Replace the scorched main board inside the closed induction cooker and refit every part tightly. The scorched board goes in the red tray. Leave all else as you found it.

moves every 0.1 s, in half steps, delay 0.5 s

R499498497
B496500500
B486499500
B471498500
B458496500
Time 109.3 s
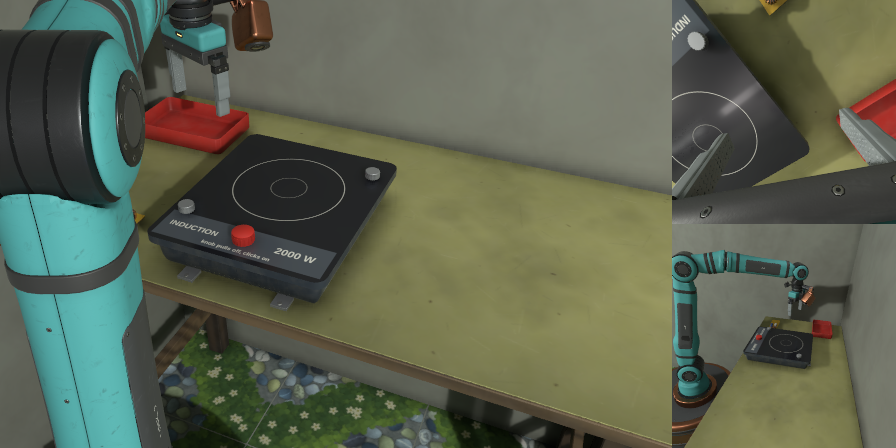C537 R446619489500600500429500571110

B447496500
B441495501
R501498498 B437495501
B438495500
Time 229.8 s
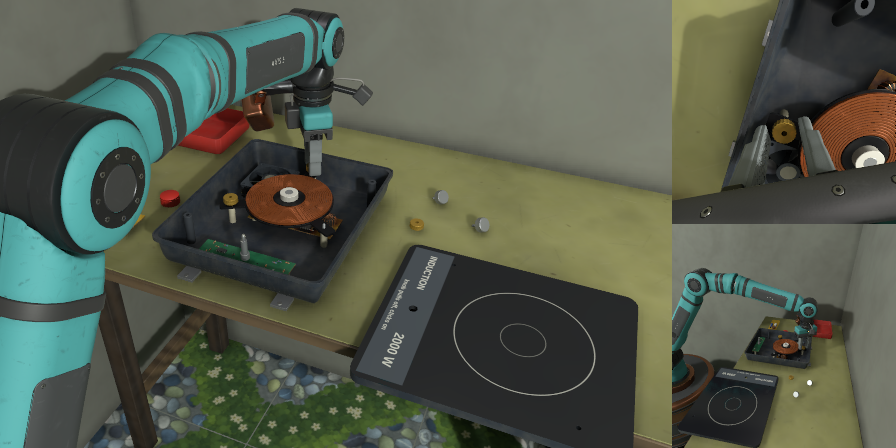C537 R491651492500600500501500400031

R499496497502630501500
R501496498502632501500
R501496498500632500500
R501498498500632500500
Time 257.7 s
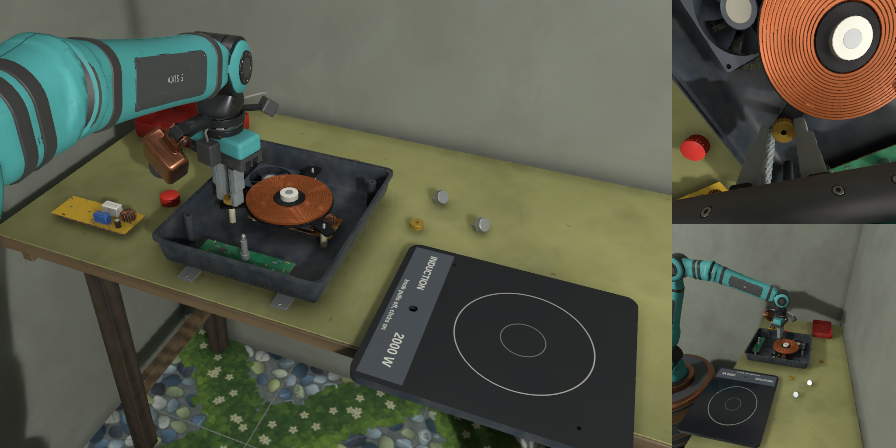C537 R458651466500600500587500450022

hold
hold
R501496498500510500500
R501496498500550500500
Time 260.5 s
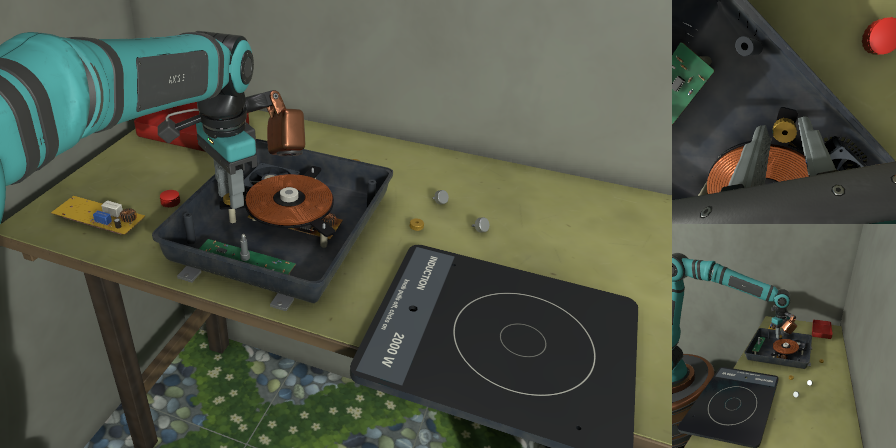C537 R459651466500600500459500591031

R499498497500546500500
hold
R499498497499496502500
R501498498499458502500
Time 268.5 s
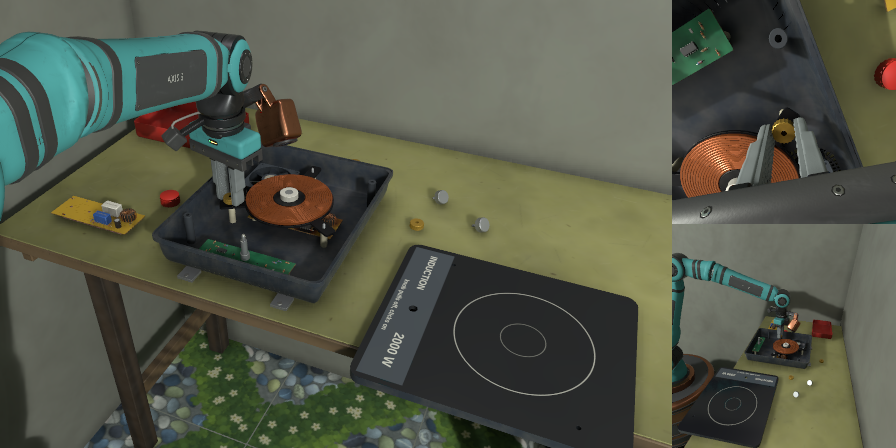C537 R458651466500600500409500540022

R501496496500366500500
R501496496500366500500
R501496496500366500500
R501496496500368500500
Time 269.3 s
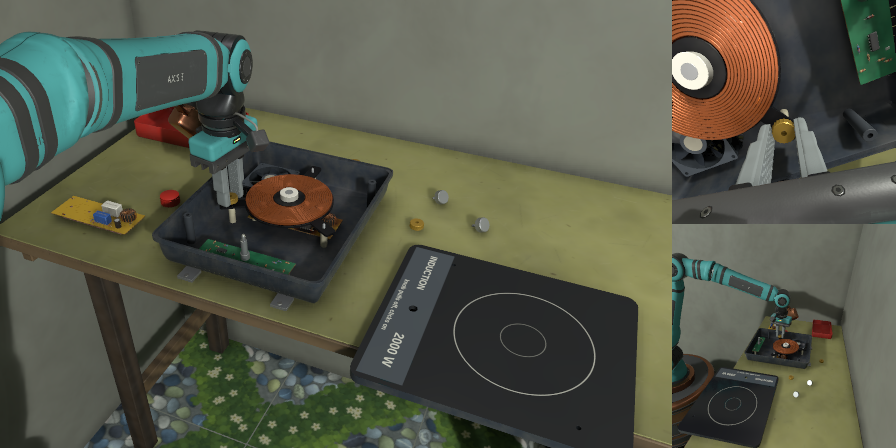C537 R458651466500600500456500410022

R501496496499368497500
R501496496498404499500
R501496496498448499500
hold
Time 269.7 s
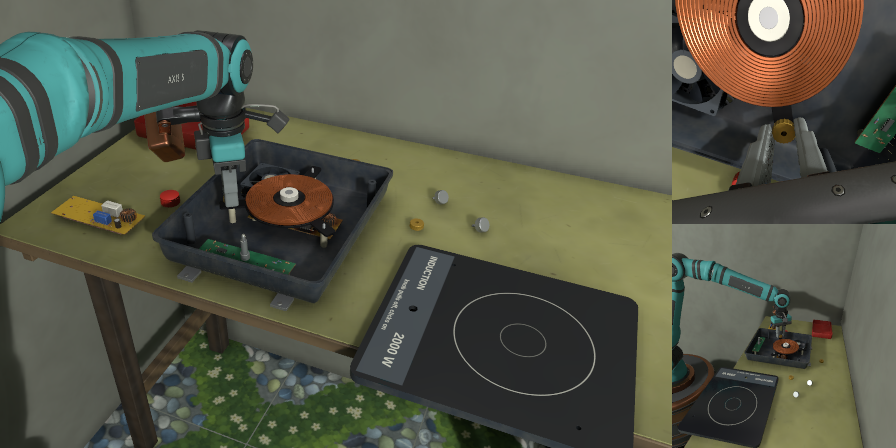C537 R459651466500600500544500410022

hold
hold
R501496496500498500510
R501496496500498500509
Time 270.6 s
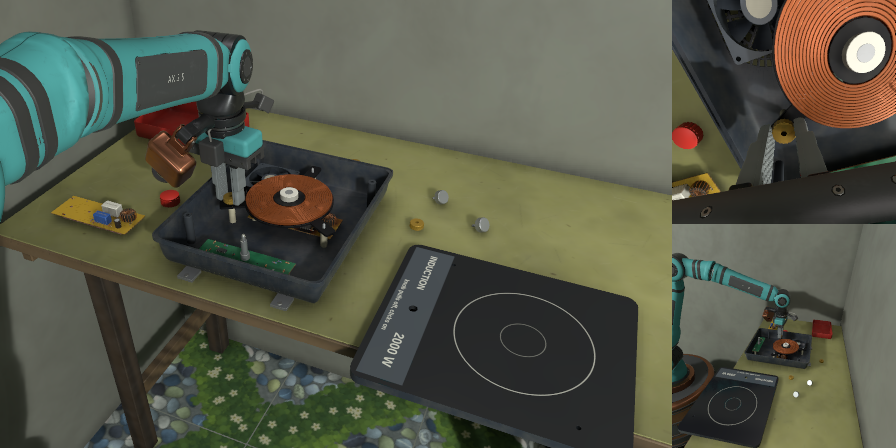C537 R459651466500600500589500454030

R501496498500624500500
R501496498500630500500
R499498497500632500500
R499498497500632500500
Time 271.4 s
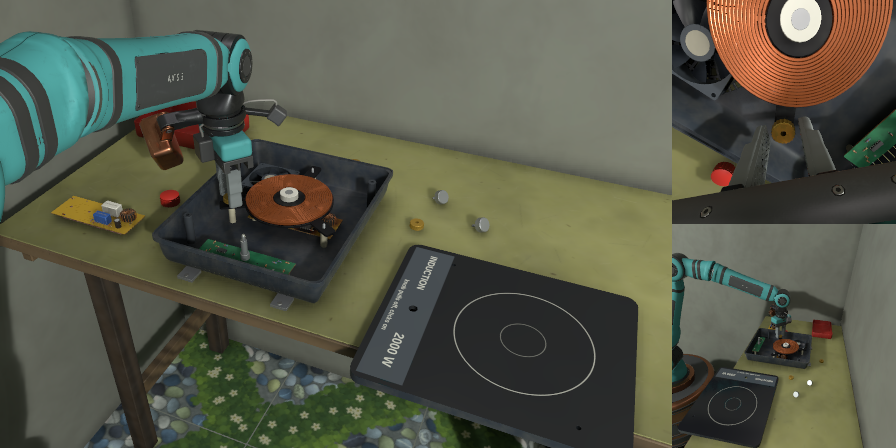C537 R459651466500600500529500404031

R500496496500632500500
R500498496500632500500
R501496498500632500500
R501498498502630501500
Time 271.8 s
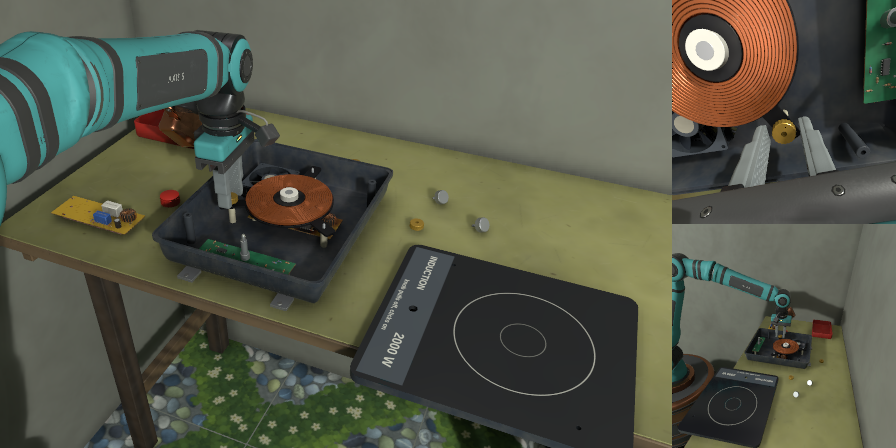C537 R459651466500600499459499409031

R501496498501630498500
R499496497501630498500
R499496497500632500500
R499498497500632500500
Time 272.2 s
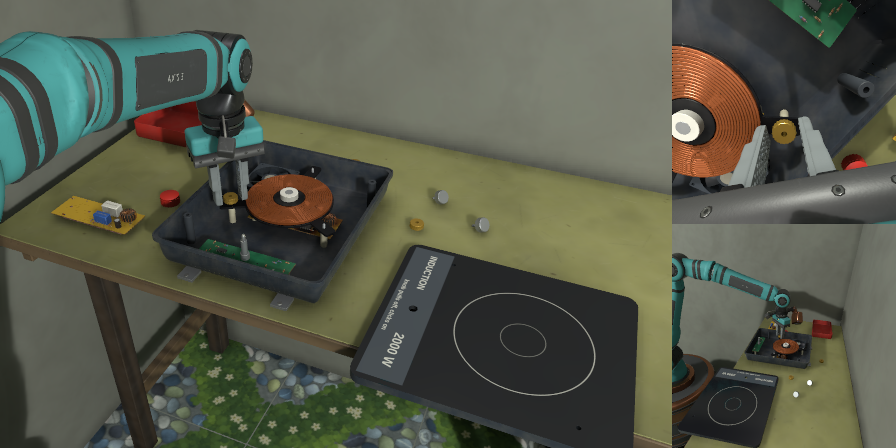C537 R459651466500600499405500467031

R501498498500632500500
R499498497500630500500
R501496498500630500500
R499496497500630500500
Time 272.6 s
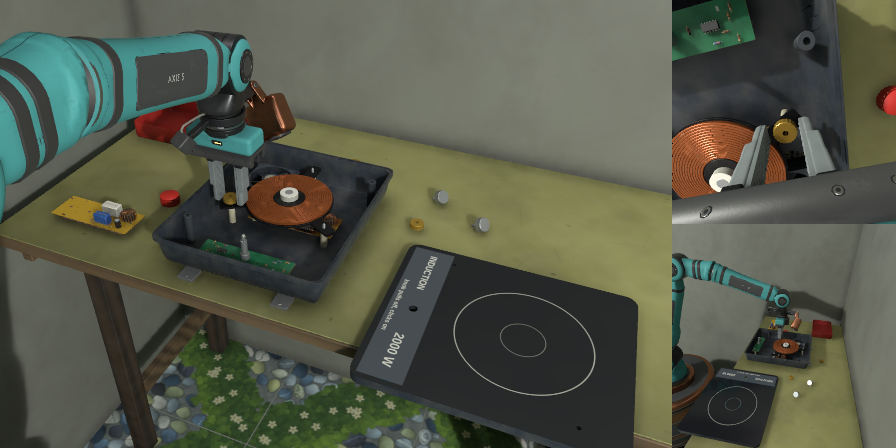C537 R459651466500600500411500546031

R501496498500632500500
R499498497500622500469
R501498498500582500500
hold
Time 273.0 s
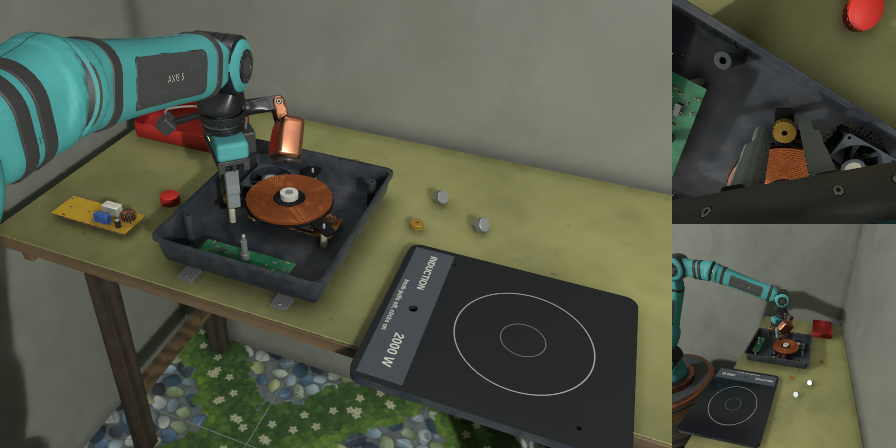C537 R459651466500600500483500599031

hold
R501498498500490500500
R501498498500450500500
R499498497500408500500
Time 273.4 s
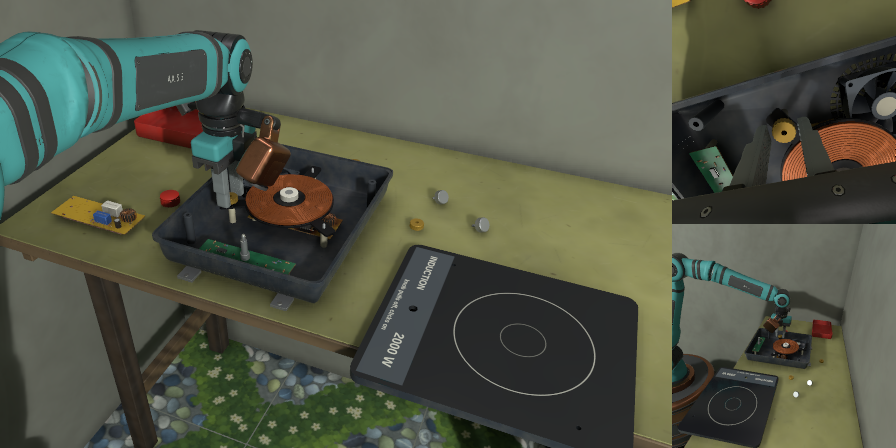C537 R459651466500600500557500582023

R499498497500380500500
R499498497500370500500
R500498496500368500500
R500498496500368500500
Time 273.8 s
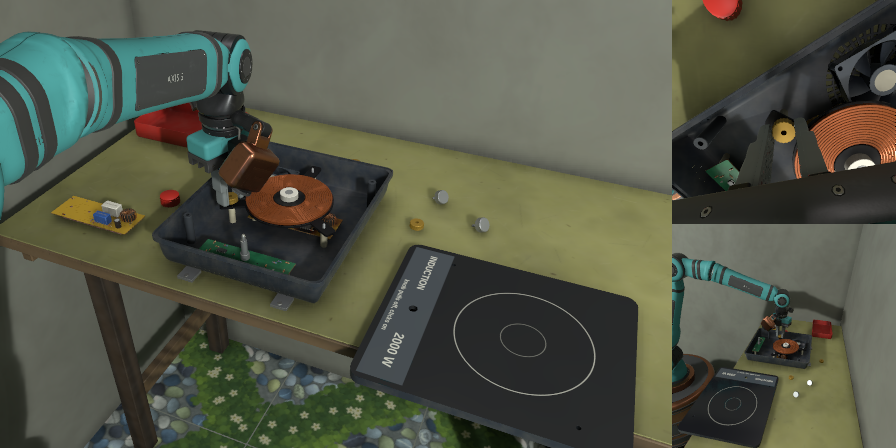C537 R459651466500600500562500579023

R500498496500370500500
R500498496500370500500
R500498496500370500500
R500498496500368500500
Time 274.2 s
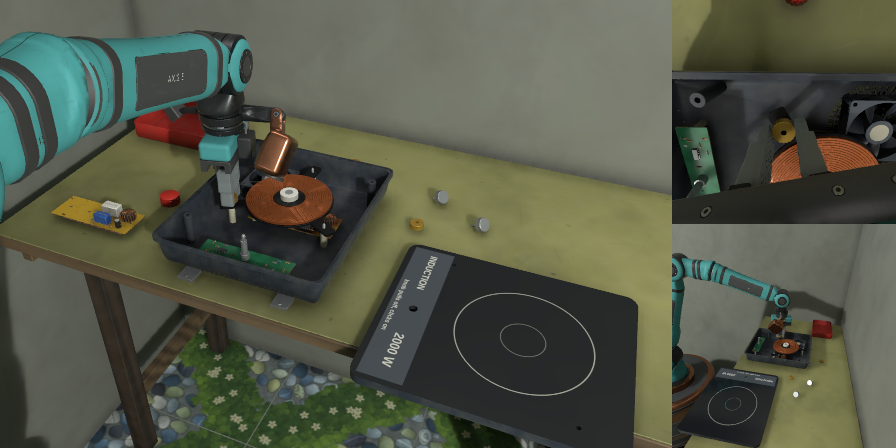C537 R459651466500600500504500600023

R500498496501368498500
R500498496501368498500
R500498496500370500500
R501498496498370499500
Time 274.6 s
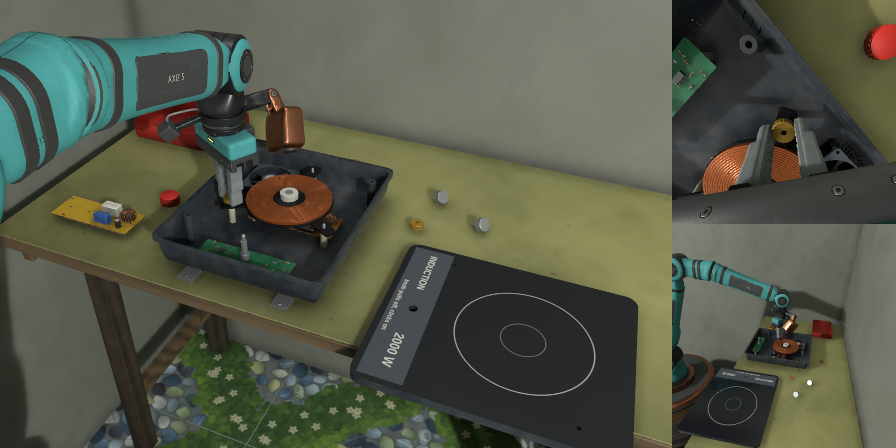C537 R459651466500600500423500564023

R501498496498368499500
R501498496500368500500
R501498496500368500500
R501496496500370500500
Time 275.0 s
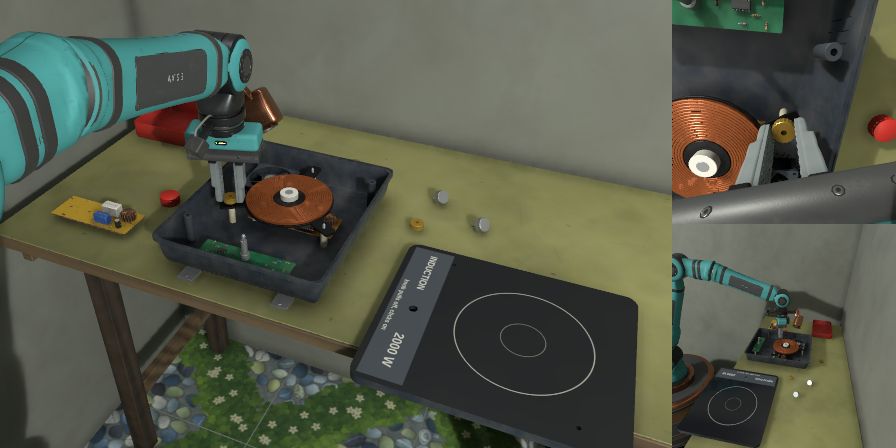C537 R458651467500600500400500498023

R501496496500370500500
R501494496500368500500
R501494496500368500500
R501492496500368500500
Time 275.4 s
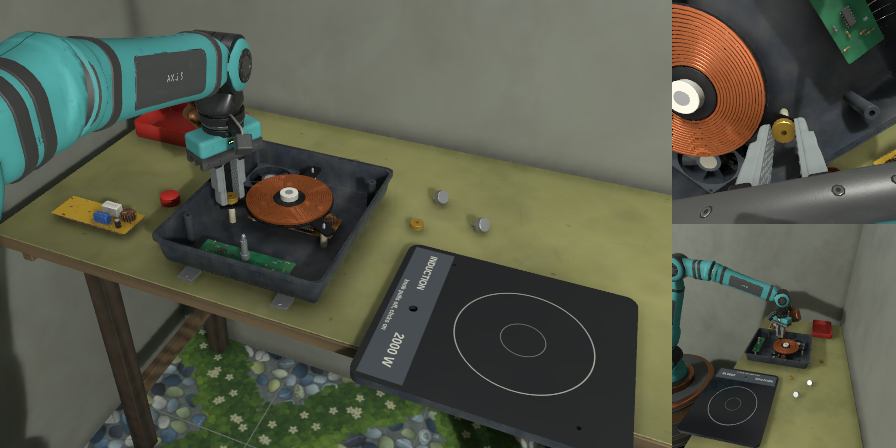C537 R458651466500600500433500426023

R501492496500370500500
R501490496500374500500
R501494498501410498500
R501496498499454497500
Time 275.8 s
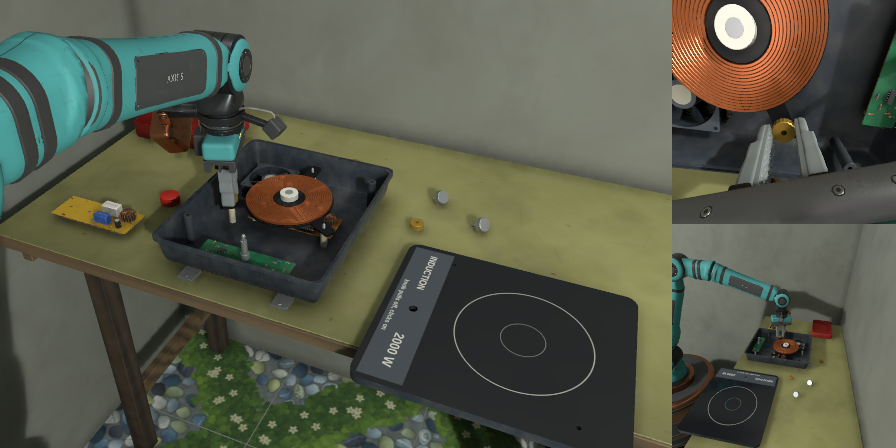C537 R458651466500600500508500400023

hold
R501496498500498500500
hold
hold
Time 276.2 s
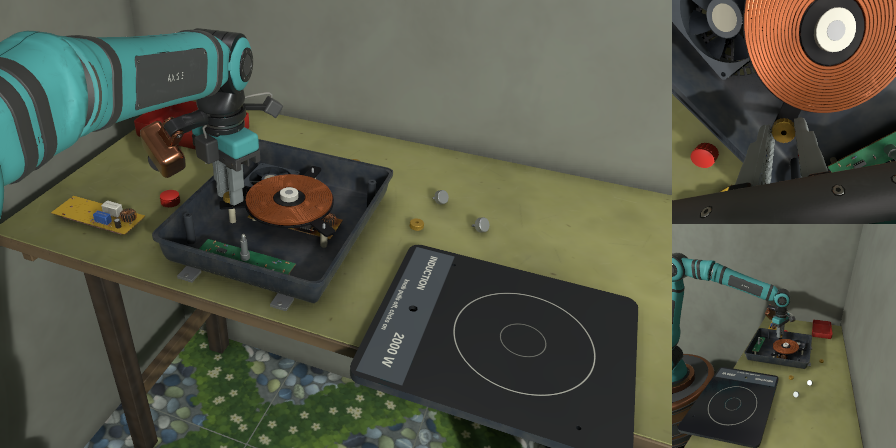C537 R459650466499600500583501444023

R501482498500502500500
R499468502500508500500
R492456520500528500500
R483454543500552500500
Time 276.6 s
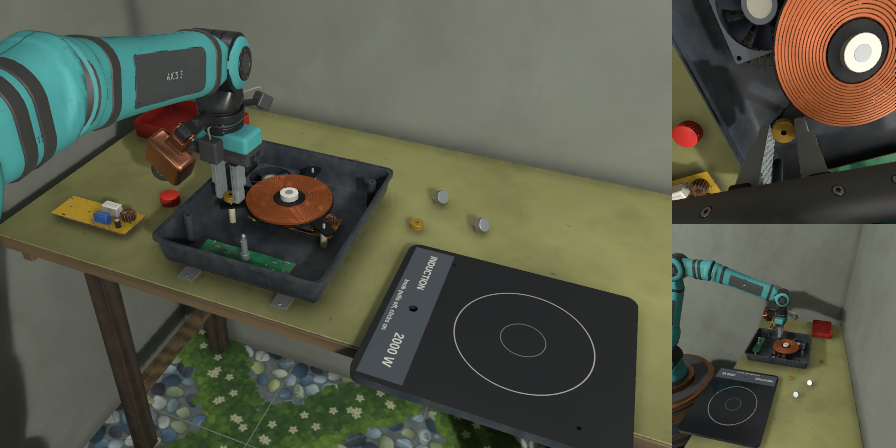C537 R459650466500600500589500454023

R477464564500574500500
R475476572500588500500
R475488574500594500500
R474494569502596501500
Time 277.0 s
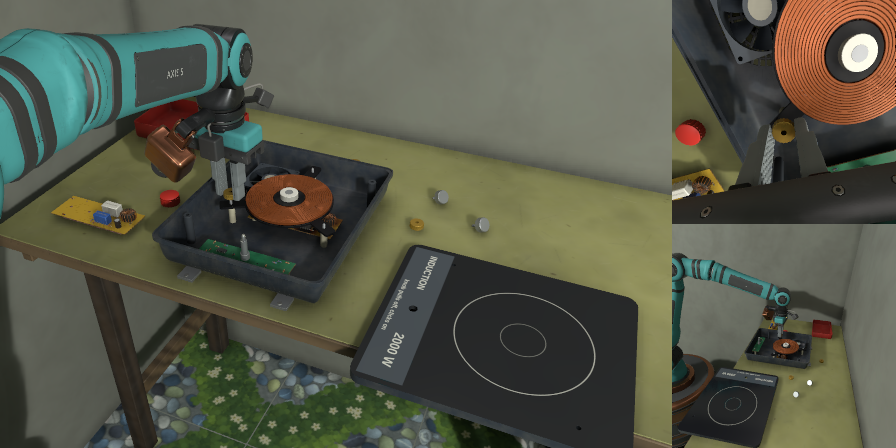C537 R459648467500600500588500453023

R476496566503596499500
R477498562503596499500
R478496560502596501500
R480498561502596501500
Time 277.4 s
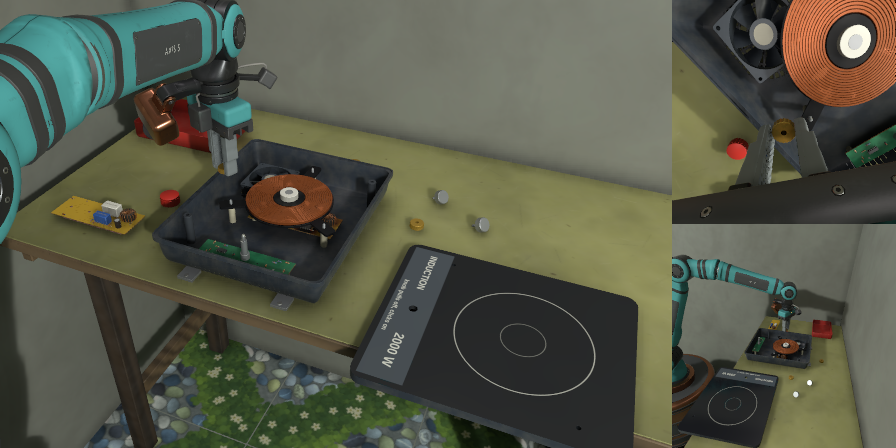C537 R455641478500600499557499418023

R479500563502596501500
R477504562500596500500
R477514562500596500500
R478526560501596498500
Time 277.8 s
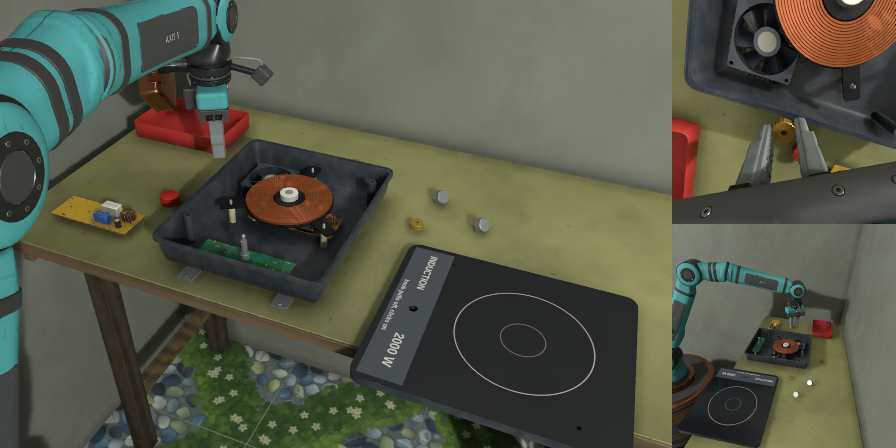C537 R450641490500600499501499400023

R480548555503596499500
R484566545503592499500
R489574528502572501500
R495572513500550500500
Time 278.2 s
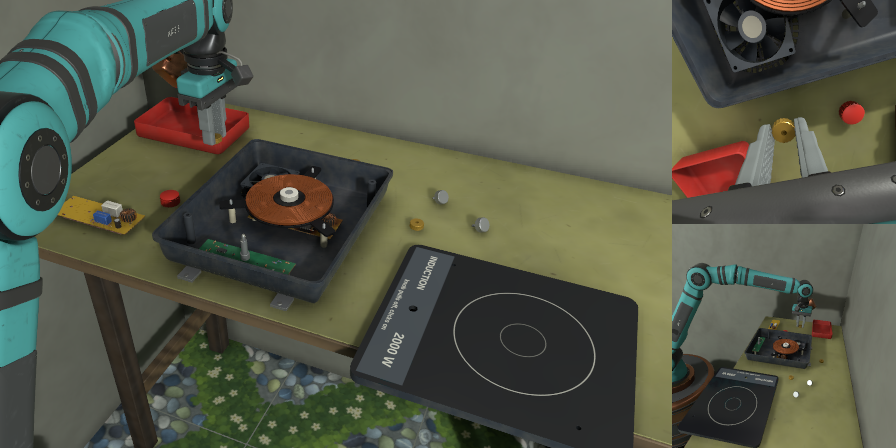C537 R447642501500600500450499413023

R497554501500526500500
R499536497
R499518497
R501504498
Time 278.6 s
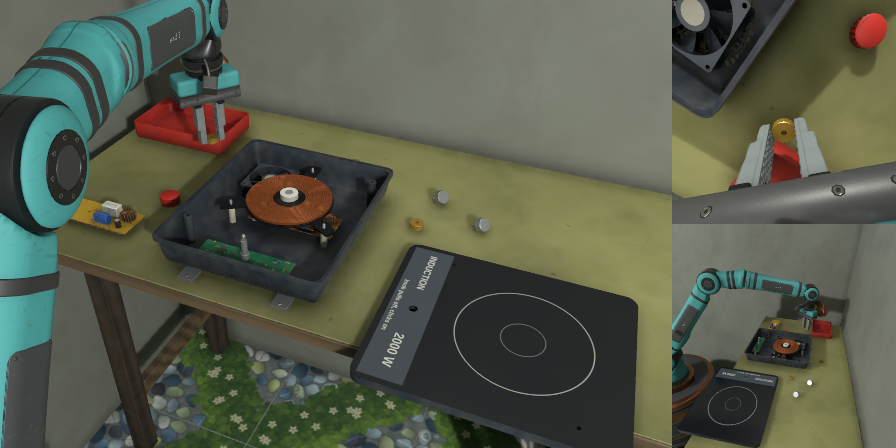C537 R444650511500600500410500456023

hold
hold
R501500498502500501510
hold
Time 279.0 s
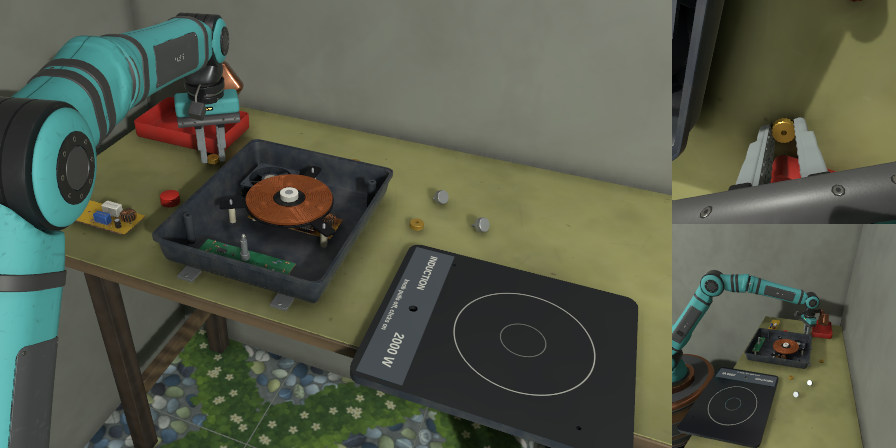C537 R443661513500600499403500477022

R501498498
hold
R499484497
R499468497
R501442496503508497500
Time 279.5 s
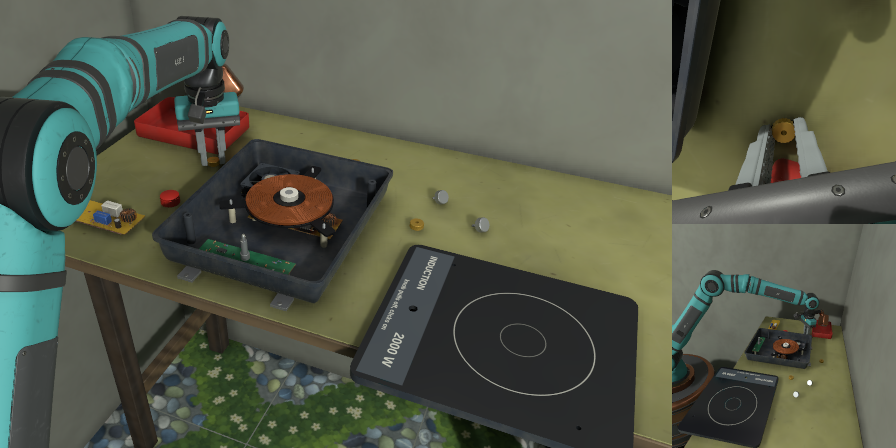C537 R443662513500600500403500478032

R503418493509520493500
R507410481518536488500
R513416468524550484500
R518432455530558480503
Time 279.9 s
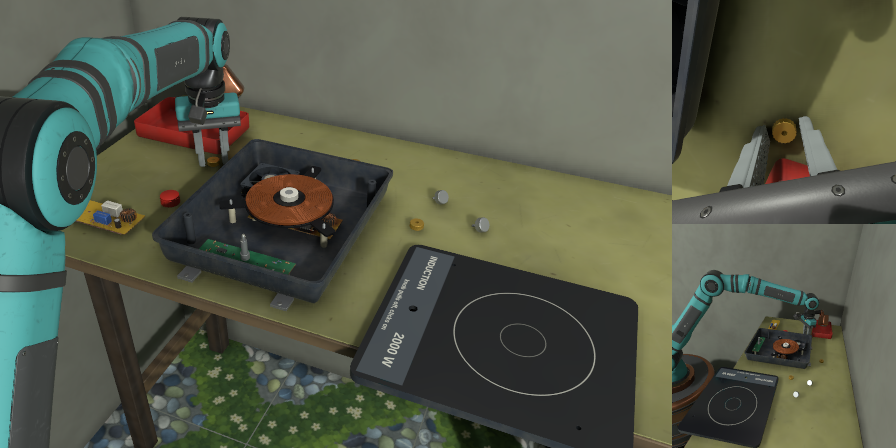C537 R443661513500600500403500478032

R521450448530562478500
R521466442532562478500
R522478440532562478500
R523484438530562478500
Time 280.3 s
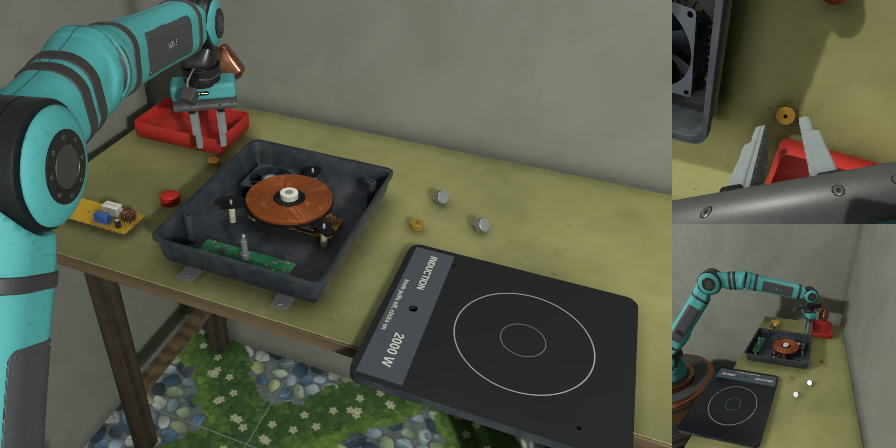C537 R444648512505600506400506492032

R523488438530564480500
R523492436530564480500
R522494434532564478500
R521492431530562478500
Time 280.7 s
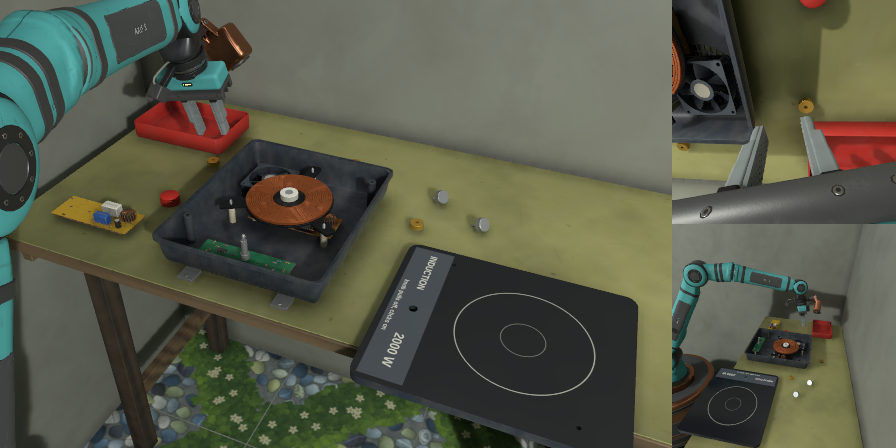C537 R448640503523595520407516532035

R522492429530562478500
R524494424530564480500
R525496415530564480500
R523502415526556483500
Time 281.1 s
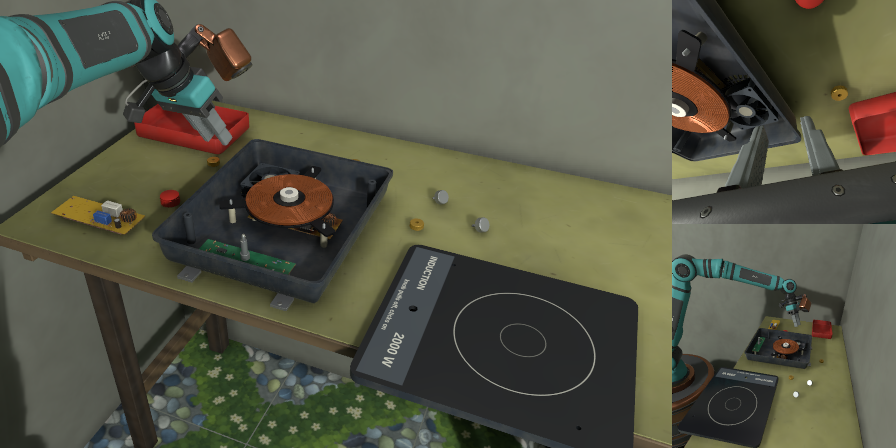C537 R452639492544587524429517568035

R520510424519540486500
R513512445510524491500
R506510468
hold
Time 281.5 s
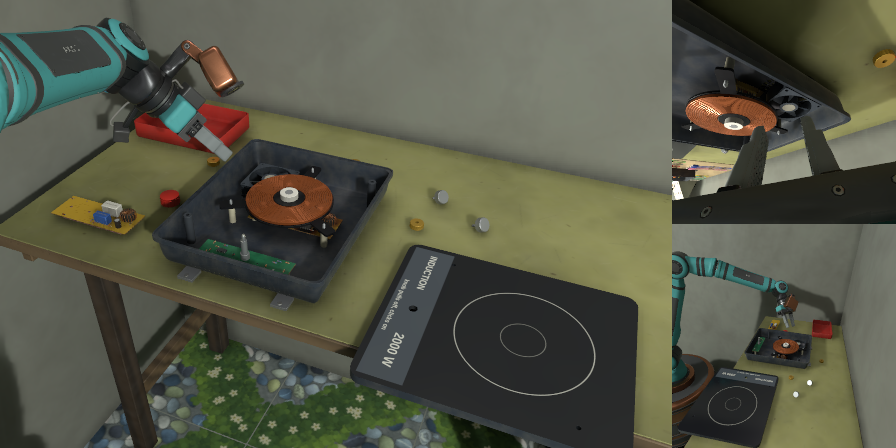C537 R455638481561577520458511590035

R500498496
hold
hold
hold
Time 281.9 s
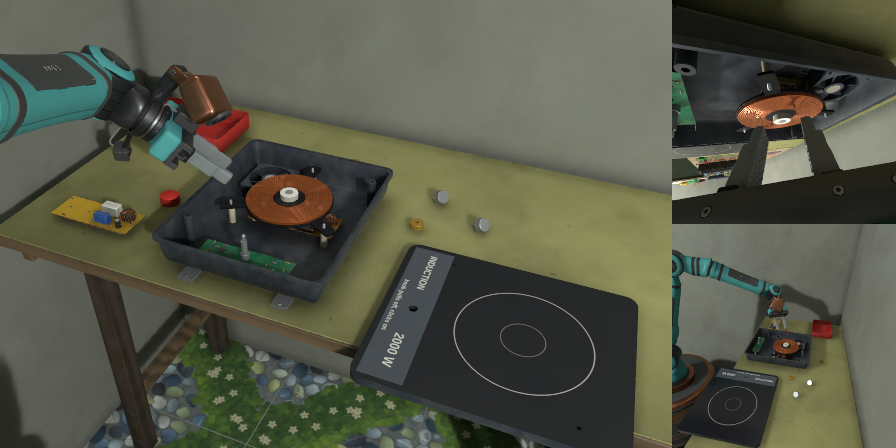C537 R459640468572568511484500599035

R501516498
R501536498
R501556498
R503560499
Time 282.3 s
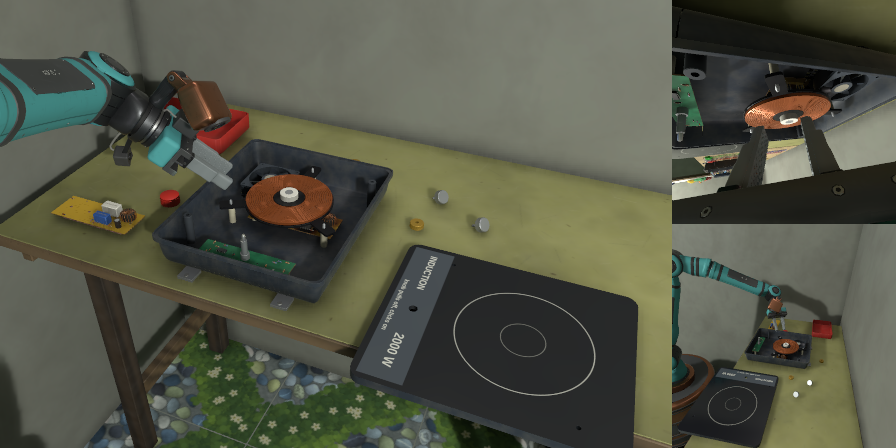C537 R459640466573568510486500599035

R509554499
R514544501502500501500
R517530500
R515520500
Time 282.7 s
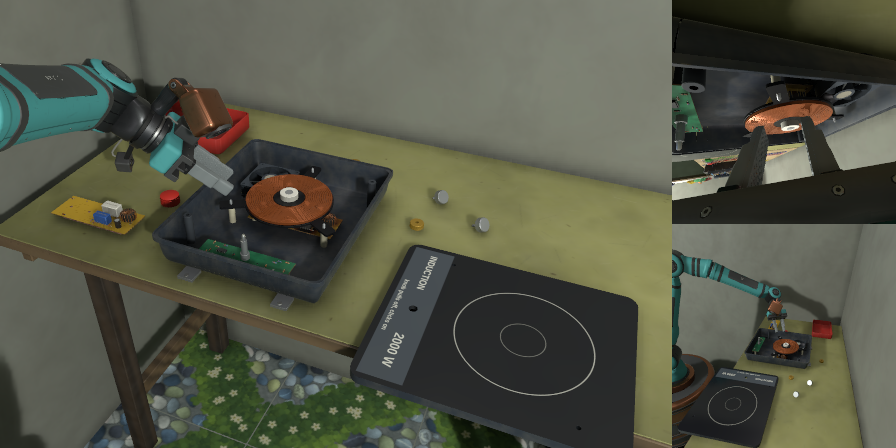C537 R459644466572568510486501599035

R512510498
hold
hold
hold
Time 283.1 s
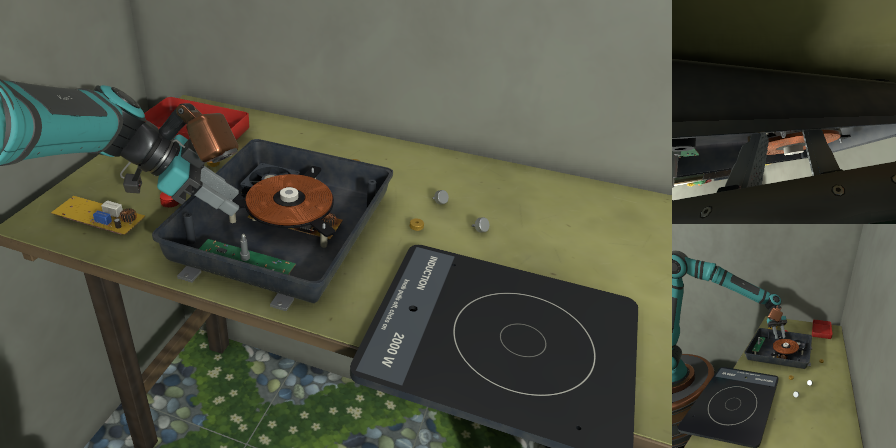C537 R461655467572568510486500599035

R501496498500500500465
hold
hold
hold
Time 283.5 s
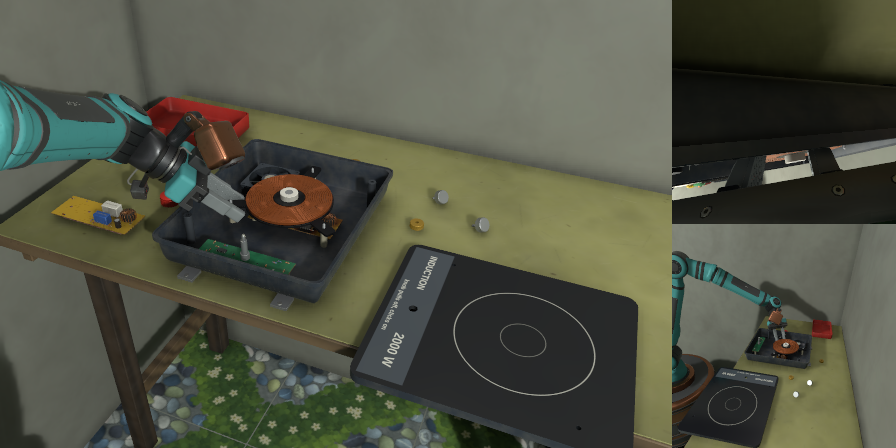C537 R462656467572568510486500599035

R499496497
R499488497
R499478497
R501466498
R501458496
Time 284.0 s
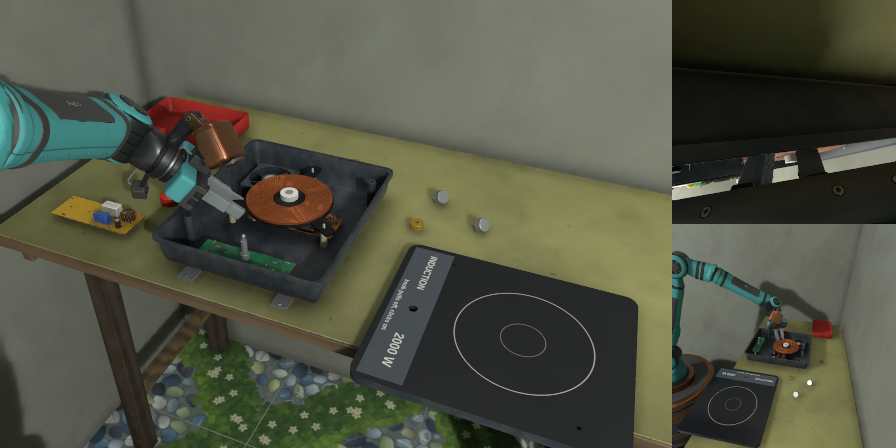C537 R462656467572568510486500599020

R505446487501498496500
R513436473501494496500
R532440442501486496500
R550456412501480498500
R564474390501476498500
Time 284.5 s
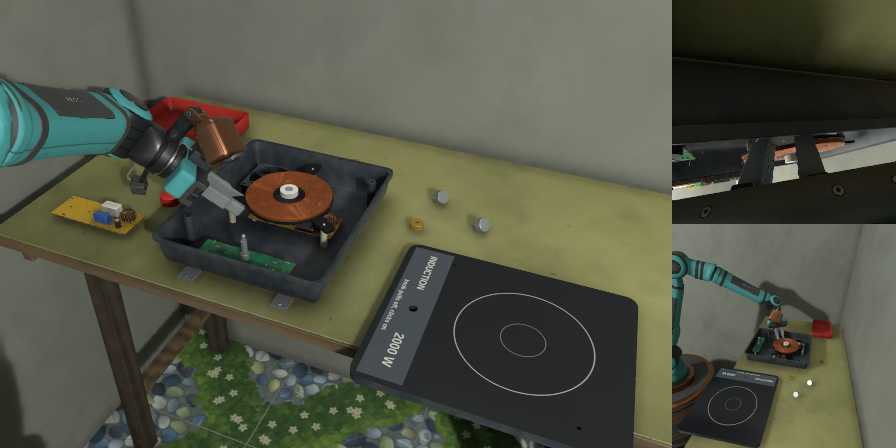C537 R462653467572569510486500599020

R569486381501474498500
R571492377501470496500
R574494374501466496500
R577494373501464496500
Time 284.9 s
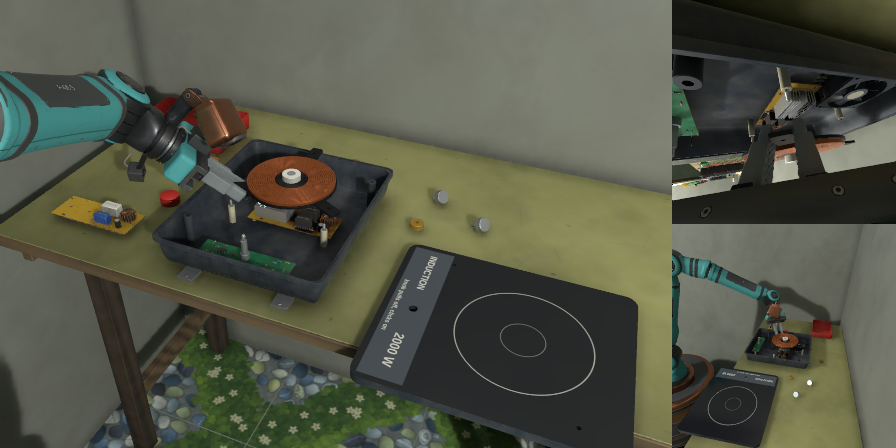C537 R465645463572568513482500598020

R577496373501464498500
R577496378499464497500
R575494383501466498500
R566494399501470496500
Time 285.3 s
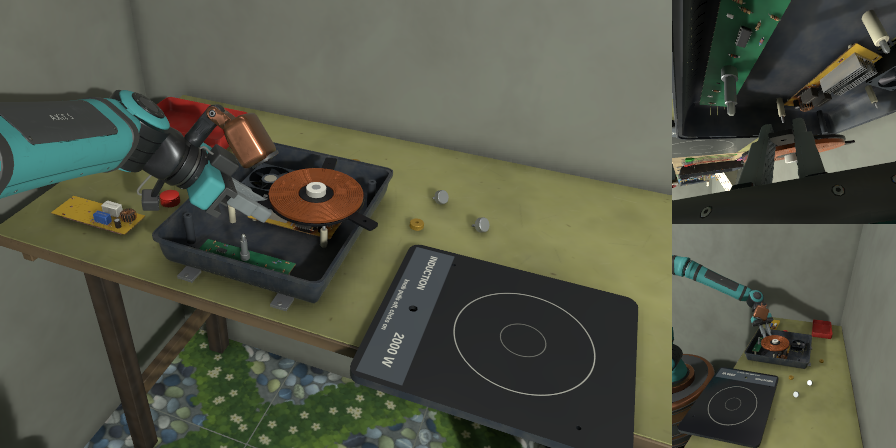C537 R478642440568568527463500593020

R554494418501476496500
R546496432500480496500
R543496435499482497500
R542496437501482498500
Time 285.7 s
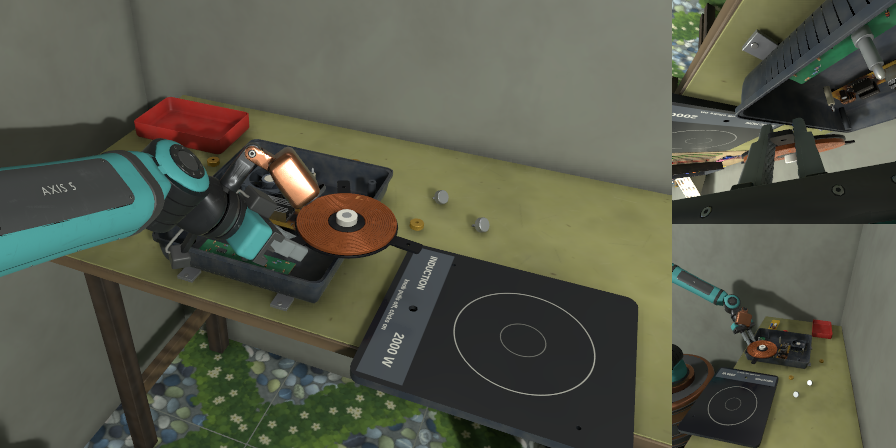C537 R490642421560569540444500583020

R544494438501482496500
R543494440501482496500
R544494438501482496500
R548496433501482498500
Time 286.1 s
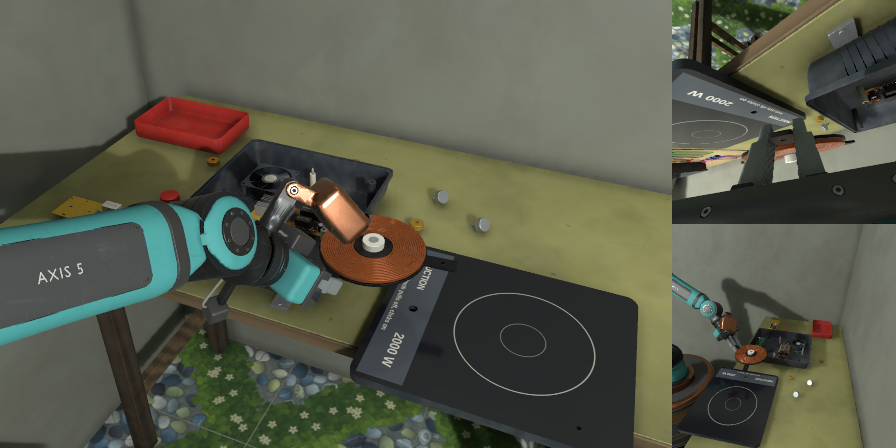C537 R500642405553569550431500572020

R555498427503480499500
R560502421503478499500
R564514416501476496500
R565528412501476496500
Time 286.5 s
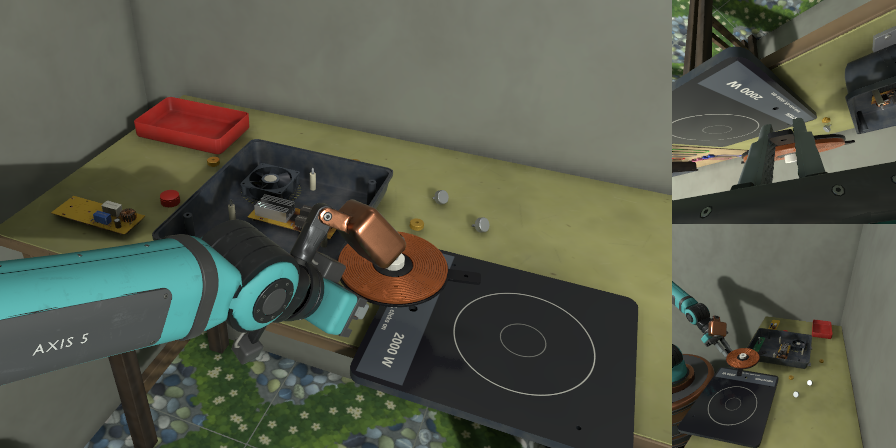C537 R509642393546568557422500563020

R558554426501478498500
R543574446501480498500
R524580473
R509570488
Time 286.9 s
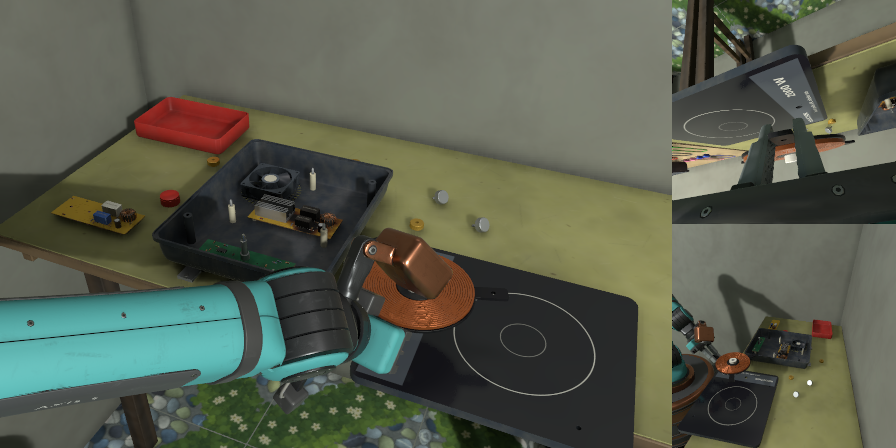C537 R518642382539568562415499553020

R499548497
R496530499
R498514499
hold
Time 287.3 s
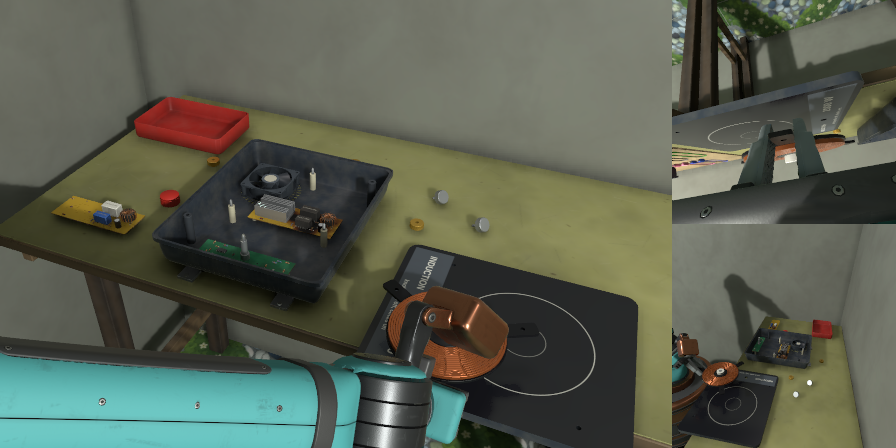C537 R529653368529568568408500539020

hold
hold
R498500499497498501512
hold
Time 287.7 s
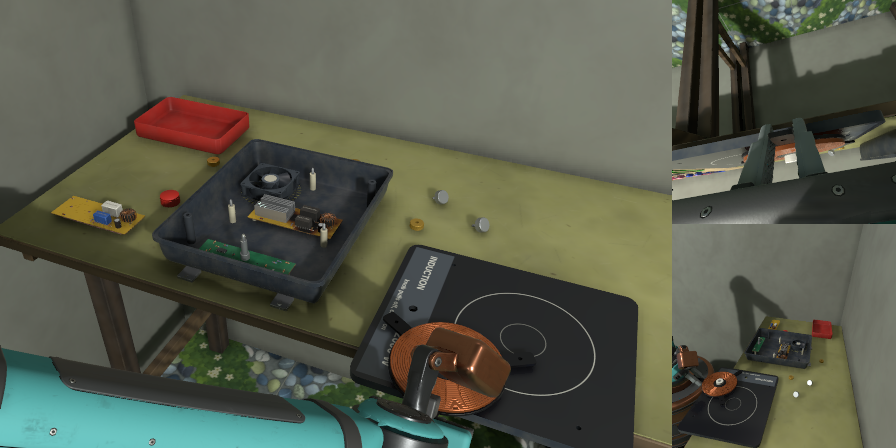C537 R529662367529568567408501539020

hold
hold
R496488494
R493474486
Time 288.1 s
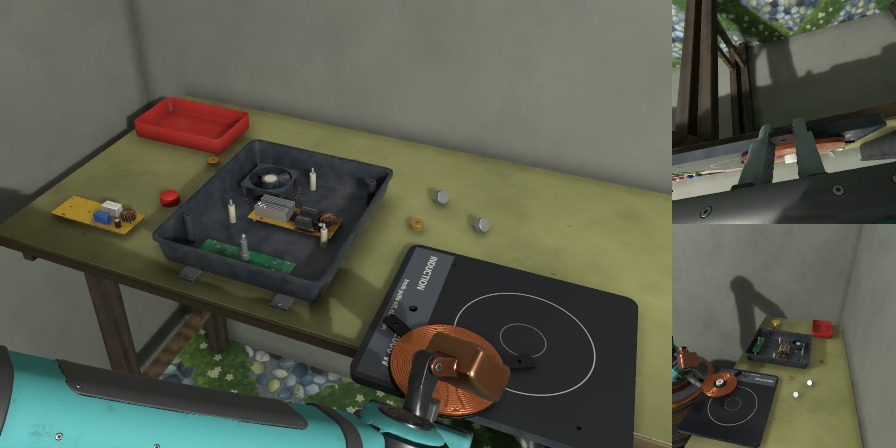C537 R529662367528568568408500538020

R491450479
R491426479
R490408492499506502500
R487400510497514507500
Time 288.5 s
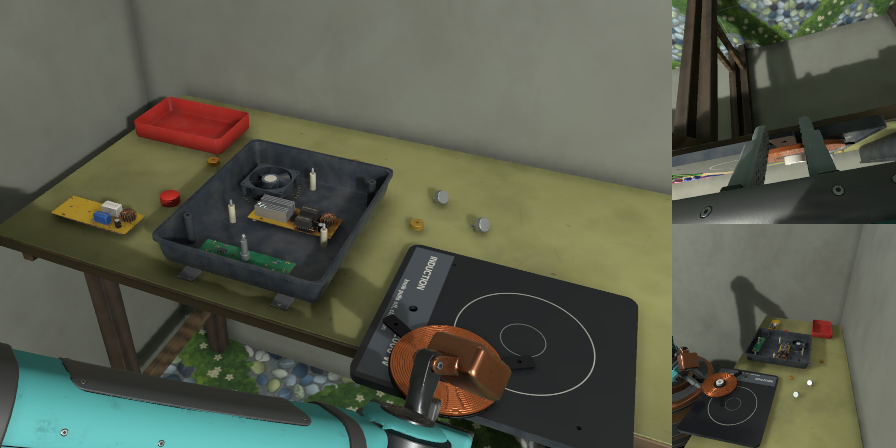C537 R529663367527569567407500538032

R480410539495522513514
R467434571493528517500
R458460595493534519500
R452480604493538519500
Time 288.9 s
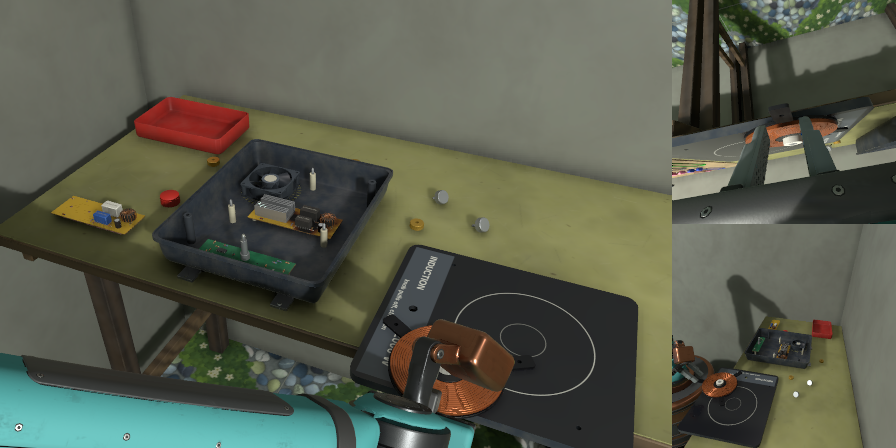C537 R528651364528569567408500538032

R453492602492540520500
R454500598493540523500
R455500596493540523500
R452500597490542524500
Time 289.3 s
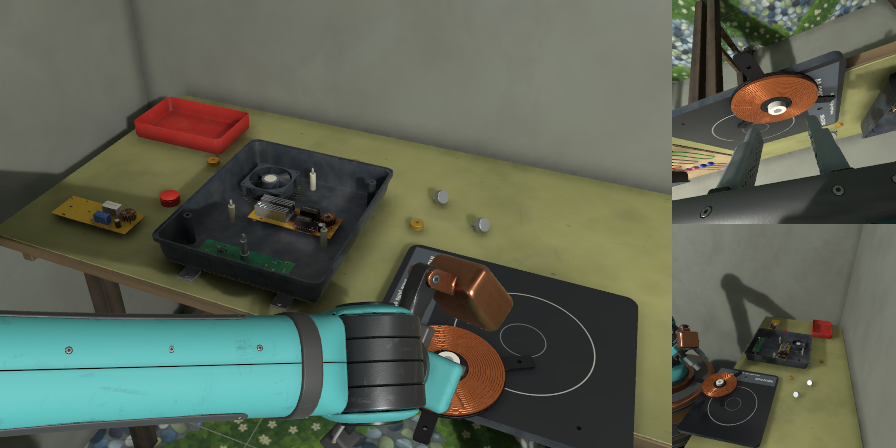C537 R523639374531574559415493553046

R448500602490546526500
R447502606489550528500
R445502610488552530500
R445502611488552530500
